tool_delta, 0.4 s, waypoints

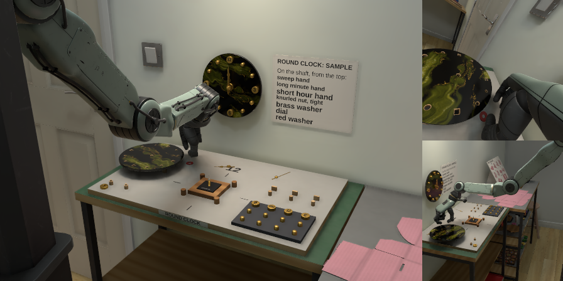R -87 612 1401, 0 100 3, -32 -3 95, 19, tips 22 30 129, 23 83 130, 8 52 90, -13 49 80. Base. Camera 1517, -1 38 93, 100 2 0

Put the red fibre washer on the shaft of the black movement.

R499496540500500506499t500500500i500500500m500500499r500500500 B500500500
